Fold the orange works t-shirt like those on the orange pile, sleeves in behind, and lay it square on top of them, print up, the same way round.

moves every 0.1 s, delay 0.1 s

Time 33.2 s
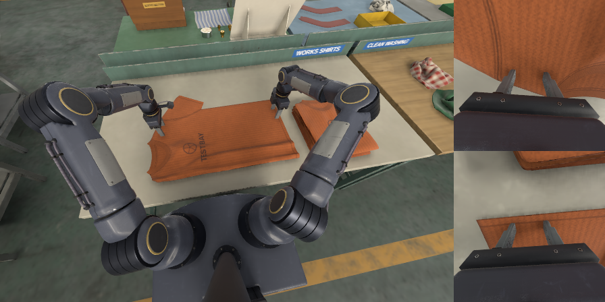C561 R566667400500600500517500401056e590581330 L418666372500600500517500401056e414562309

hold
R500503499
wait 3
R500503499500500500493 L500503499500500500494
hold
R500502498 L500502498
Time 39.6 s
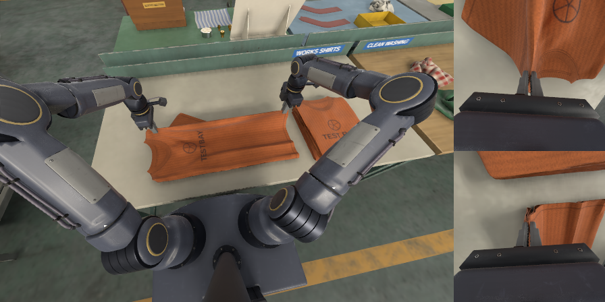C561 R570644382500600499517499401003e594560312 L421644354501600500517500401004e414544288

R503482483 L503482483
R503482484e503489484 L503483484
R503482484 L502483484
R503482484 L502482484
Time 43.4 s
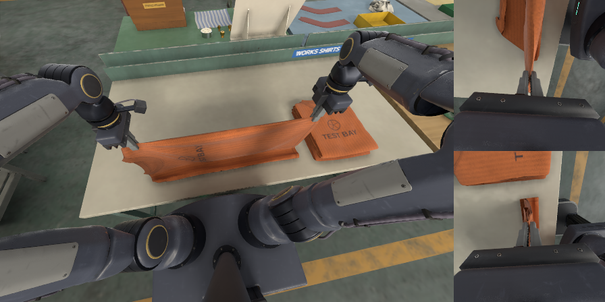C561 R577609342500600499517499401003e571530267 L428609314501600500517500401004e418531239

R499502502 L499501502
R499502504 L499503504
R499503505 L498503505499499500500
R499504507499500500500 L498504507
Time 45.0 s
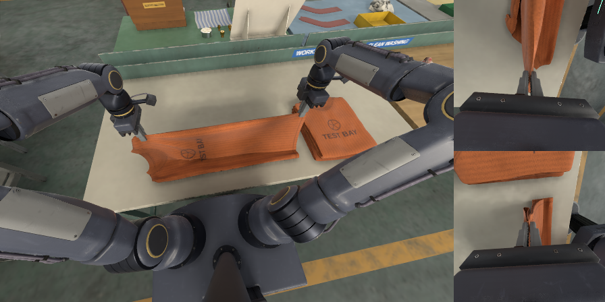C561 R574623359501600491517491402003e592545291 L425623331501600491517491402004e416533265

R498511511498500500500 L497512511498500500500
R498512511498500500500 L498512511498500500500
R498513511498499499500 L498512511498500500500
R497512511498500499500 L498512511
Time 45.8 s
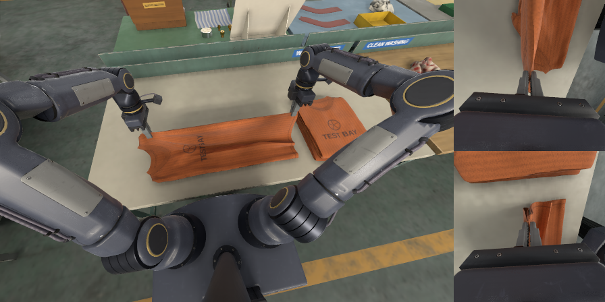C561 R572635369502599485517485403003e594556306 L423634342502599485517485403004e415540281

R497512511498500499500 L498512510498500500500
R497511510498500499500 L497512510498500500500
R498511510498500499500 L497512511498500499500
R498511511497500500500 L497512511497500499500
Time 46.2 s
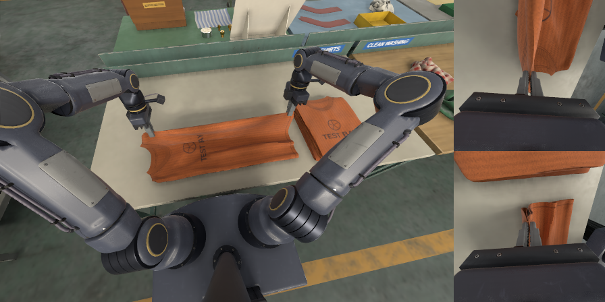C561 R571640375504598482516481403003e593561314 L422640347503598482517481403004e414544289

R498512511497500500500 L498512511497500500500
R498512511497500499500 L498512510497500500500
R497511510498500499500 L498512510
R498512511498500499500 L497512511498500499500
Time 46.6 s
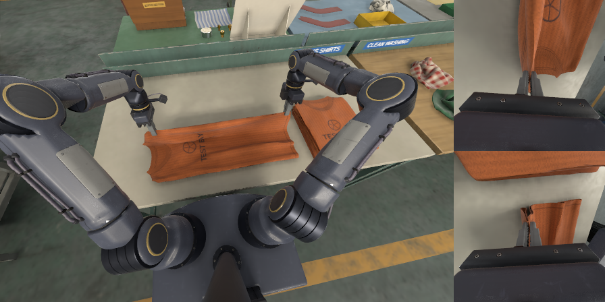C561 R570646380504597477516477404003e591568321 L421646352503597477517477404004e414550297

R498512511497500499500 L497511510497500499500
R497512511497499500500e494520517 L497512511497500500500
R498512510498499500500 L498513511497500500500
R499512510498500499500 L498512510497500500500
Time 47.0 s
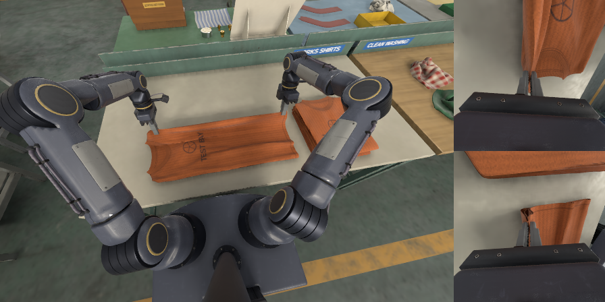C561 R569651385504596473517473405003e589575327 L420651357504596473517473405004e414557304

R498512511497500499500 L498512510498500499500
R497511510497500499500 L498512510498500499500
R497511510 L498512510498500500500
R498510510499500499500 L498511509498500500500
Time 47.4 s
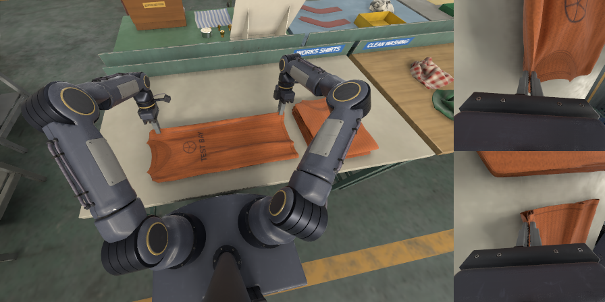C561 R568657390505595470516469406003e584582334 L420657362505595469517469406004e415564310

R499510509499500500500 L498509508
R498508507499500500500 L498508507499500500500
R499506505499500500500 L498507506499500500500
R498506505499500499500 L499507505
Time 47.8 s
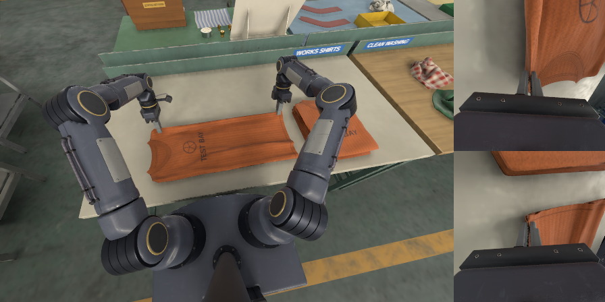C561 R568661394505594468516467407003e581587337 L419661366505594468517467407004e416570314

R499505504 L499505505499500500500
R499504503499500500500 L499504503
R500502502 L499502502
L499501501
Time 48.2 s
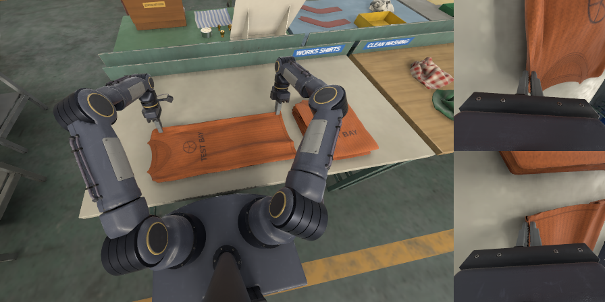C561 R567663395505594466516466407003e578591339 L419663368505594467517466407004e416573316

hold
R500499499
hold
R500499499500500500525 L500499499500500500524
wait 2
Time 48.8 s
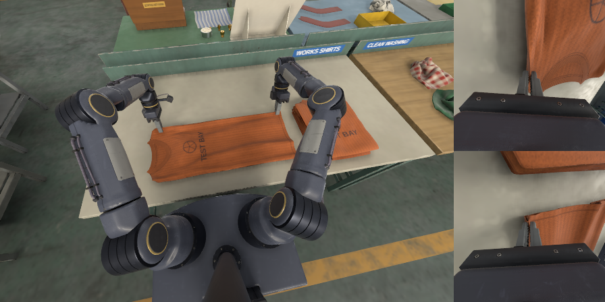C561 R567663396506594467516466407003e578591340 L419663368505594467517466407006e416573317

hold
hold
hold
hold
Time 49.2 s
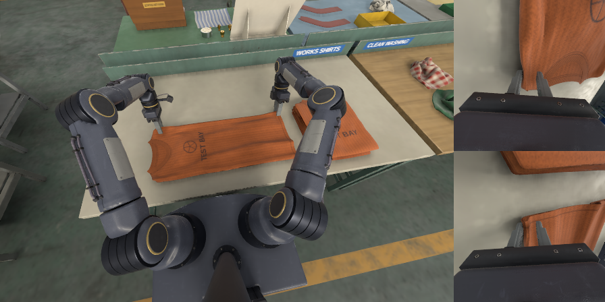C561 R568663396506594466516466407028e578591340 L419663368505594467517466407028e416573317

R499496500 L500496500
R499492502 L499492502
R499488503501500500500 L499488504501500500500
R499486504502500500500 L499486504502500500500
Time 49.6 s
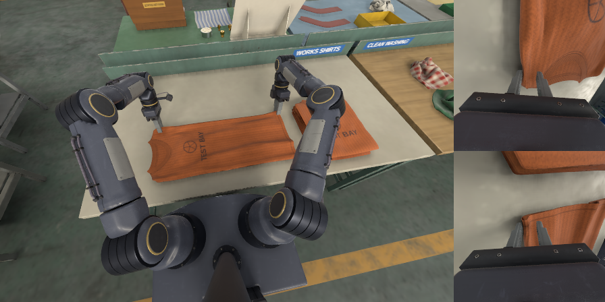C561 R567660397506594467516466407028e577590340 L418660369505594467517467407028e417573316

R499483505503500500500 L499483504503500500500
R498482504505500501500 L499482504504500500500
R498482502506500501500 L499483503506500501500
R500483501506500501500 L500484501507500501500
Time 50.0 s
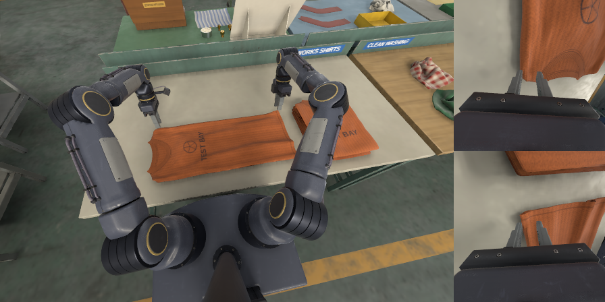C561 R567653399505596473516473405028e578585338 L418653371504596473517473405028e417568313

R500487500506500501500 L500487500506500501500
R500492498505500501500 L500492499505500501500
R499496498 L500496498
hold
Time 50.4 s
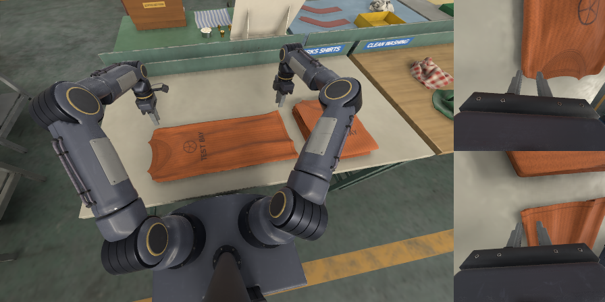C561 R567649399504598480517479404028e581580335 L418649371503598480517480404028e416563310

hold
hold
R498498498500498500500 L502499497500498500500
R495498497501497501503 L504498496500496501503
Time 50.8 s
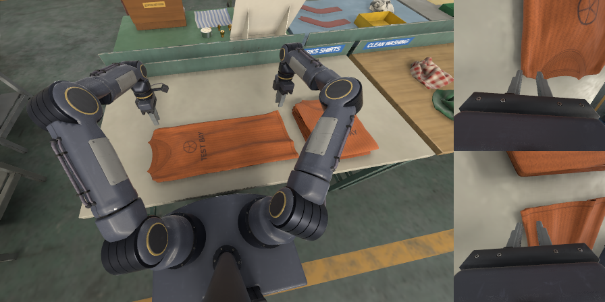C561 R566649399504598480518479404028e580580335 L418649371504598480518479404028e416563310

R492497497501495501500 L507498495501495501500
R490497496501494501506e501500500 L510498493501494501506
R487496495501493501500 L512497492501493501500
R485496495501491501504 L514497491501491501510
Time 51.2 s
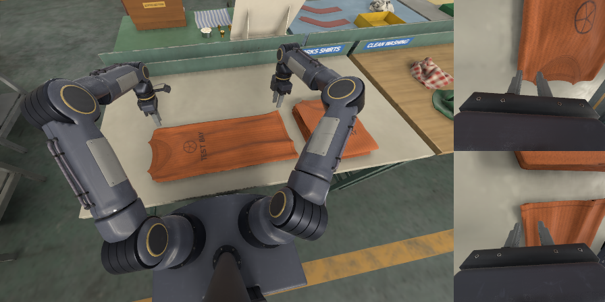C561 R562649398504598481526481405034e581579334 L422648369504598481527481406034e418559308

R482496495501489502500 L516497490501489501500
R480497493501488502504 L519497489501488502504
R478497492502487502500 L522496487502487502500
R476496492502486502505 L524496485502486502505
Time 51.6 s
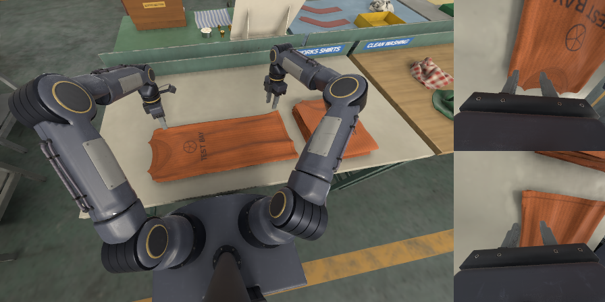C561 R554648395505599484543484411042e580576333 L431647364504599484544484412042e421554304

R475496492502485502500 L525497484502485502500
R475497492502485503504 L525498485501485502504
R475498491501485503500 L526498485501486502500
R475498491501485502505 L527497484502486502505
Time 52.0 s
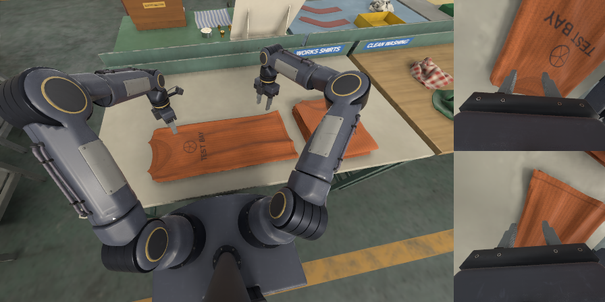C561 R543647392504599487563487424051e579574333 L442647358504599487563488424051e426548300

R475498491502486502500e497501502 L526498484502485502500
R475498491502485503505 L527499484501485502505
R476499491502485503500 L528499484501485502500
R474499491502485502504 L528499484502485502504
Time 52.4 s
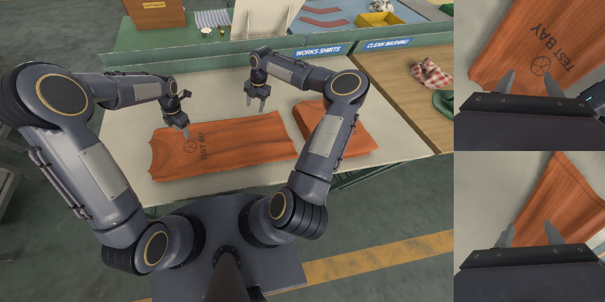C561 R532646389503600491579492439061e577573333 L454646351503600491579492439061e432543296

R474498490501485502500 L528499483502485502500
R475498490501485503505 L528499483501485502505
R475499491502485503500 L529499483501485502500
R474500491502486502500 L530499483502485502500
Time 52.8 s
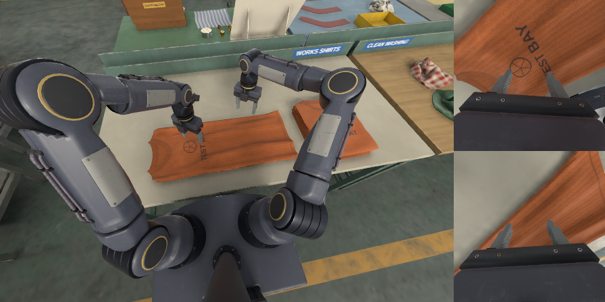C561 R521646385501600494591496459070e574573334 L466646344502600493591496459070e439539292

R473501490502485501500 L532500482502485502500
R472502488501485501500e489505506 L535502480502485501500
R470503488501485501500e488507507 L538504478501485501500
R469505488502485501500 L540506477501485500500
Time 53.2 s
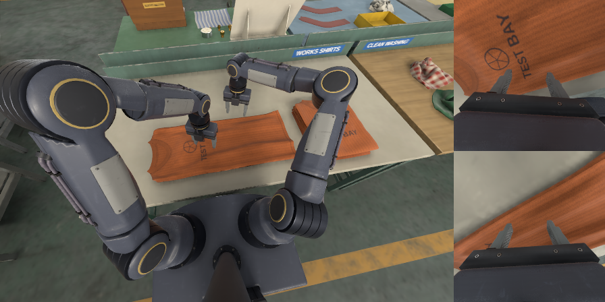C561 R508647381501600496598498481070e569574337 L482647336500600496598499481070e449537289

R471508488502486501500 L538508478502485500500
R474509488502486501500 L535509480502486500500
R479509490501486501500 L528509484501487501500
R483509493501487501500 L521510488501487500500
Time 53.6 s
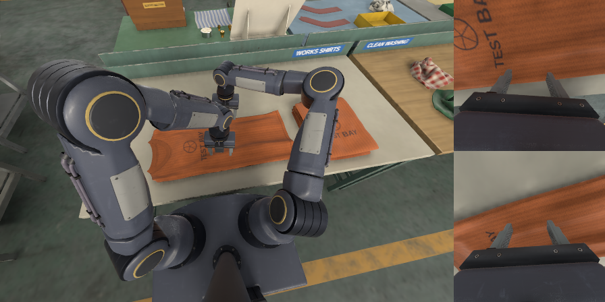C561 R497651377500600499600500503070e563576339 L497651328500600499600500502070e461537286

R490509496501491500500 L513509494501490500500
R493510496501493500500 L508509496501493500500
R496510497501495500500 L504509498501495500500
R498509498500496500500 L501510498500496500500
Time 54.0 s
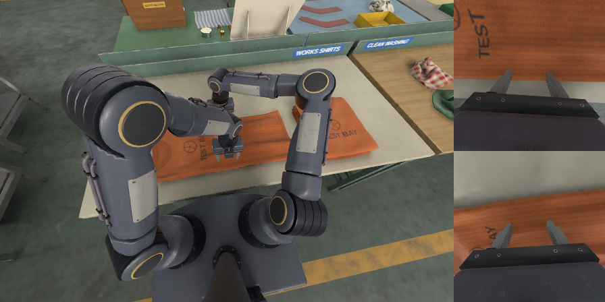C561 R494655375500600500599500514070e561578341 L501655326500600500599500515070e467538286

R498508499 L501509498
R499506499500498500500 L500506499500498500500
L500503499
R500500499
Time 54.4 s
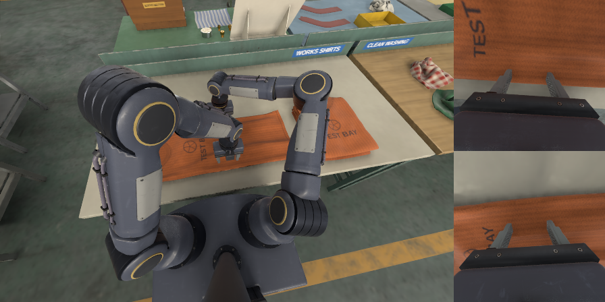C561 R493658375500600500598500518070e561580341 L502659326499600500598501518070e469540287

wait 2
R500500499 L500500499
R500502499 L500502499
R500504499 L500504499
R499505500e501507502 L499505499
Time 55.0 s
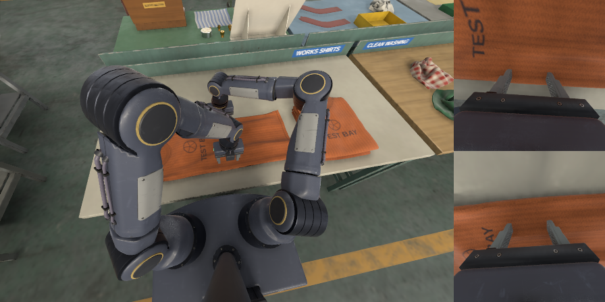C561 R493659375500600500598500517070e561580342 L502659326500600500598500518070e470540288

R499505500 L499505499500501499500
R499505499 L500505499
R499505499501500501500 L500504499
R500505499 L499504499
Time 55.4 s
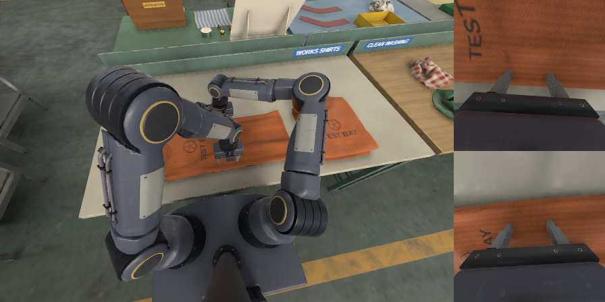C561 R493661375500600500598500517070e561582342 L502662326500600500599500517070e470541289

R500505500 L499505499
R499505500 L500505499
R499503500 L500504500
R500501499500501500500
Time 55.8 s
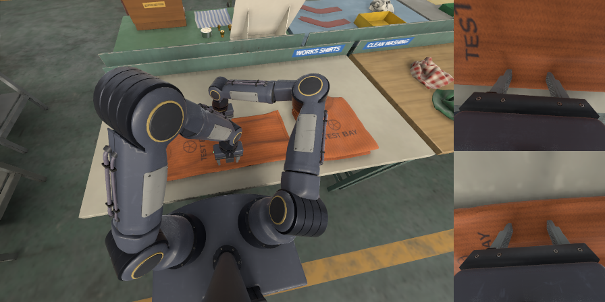C561 R493664376499600500598501517070e561583343 L502664326500600500599500517070e471542291

hold
hold
R499499499
R499500499 L499500499
R499502499 L499501499
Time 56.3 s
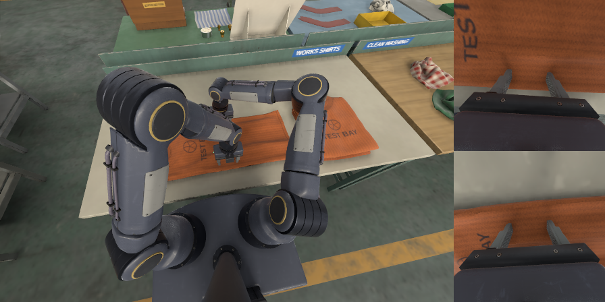C561 R493664376499600500599501516070e561583343 L502664326500600500599500517070e471542291

R500503499 L500503499
R500503499 L500503499
R500503499 L500502499
R499503499 L499502499
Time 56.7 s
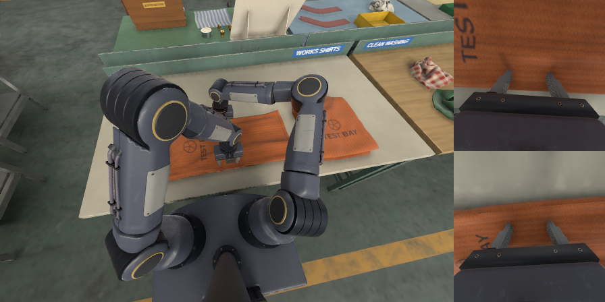C561 R493666376499600500599501516070e561584343 L502665326500600500599500517070e472543291

R499504499 L500503499
L500503499
hold
R500503499
hold
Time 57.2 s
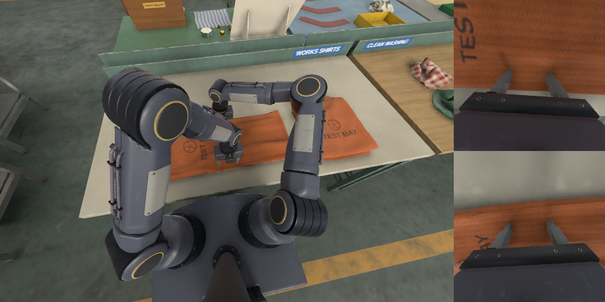C561 R493666376500600500599500516070e561584343 L502666326500600500599500517070e472543292

hold
R499503499500500500490 L500502499500500500490
hold
R500502499
hold
L499502499500500500497
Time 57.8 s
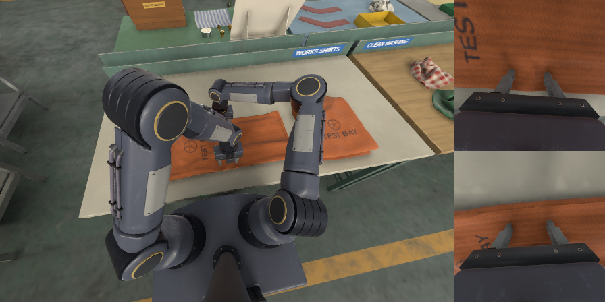C561 R493666376500600500599500516061e561584343 L502666326500600500599500517061e472543292

R499503499500500500497
hold
R500502499
R500502499500500500490 L499502499500500500490
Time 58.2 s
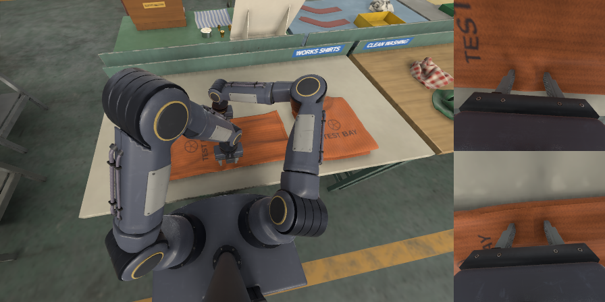C561 R493666376500600500599500516058e560584343 L502666326500600500599500517058e472543292

R500503499500500500490 L499502499500500500490
hold
hold
R500502499500500500490 L499503498500500500490
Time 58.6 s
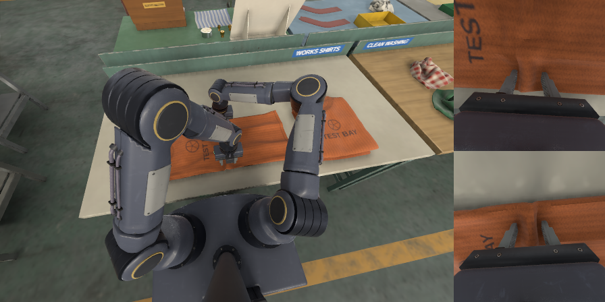C561 R493666376500600501599500516049e560584343 L502666326500600500599500517049e472543292

hold
R500503499 L499502499
hold
hold
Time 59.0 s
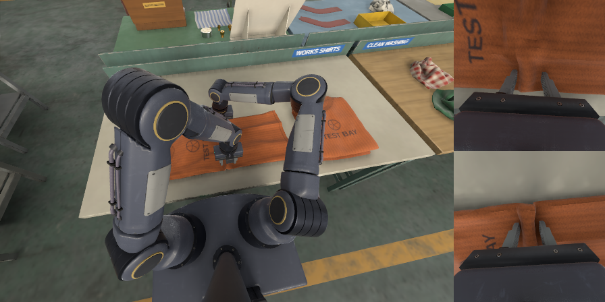C561 R493666376500600501599500516039e561584343 L502666326500600500599500517039e472543292

hold
R500503499500500500490 L499502498500500500490
hold
hold
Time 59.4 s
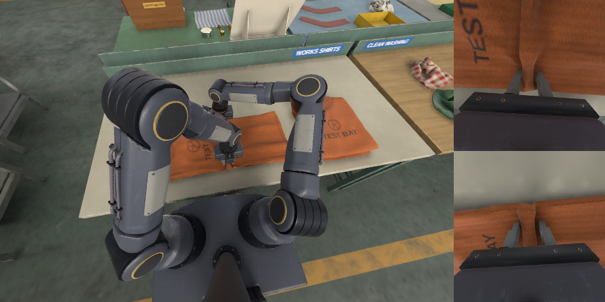C561 R493666376500600501599500516039e561584343 L502666326500600500599500517030e472543292

L500503499
hold
hold
R500502499500500500490 L499502499500500500490
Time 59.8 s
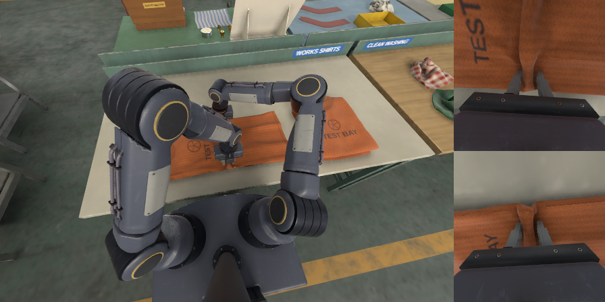C561 R493666376500600501599500516030e561584343 L502666326500600500599500517030e472543292

hold
R499504498500500500497
R499503498
hold
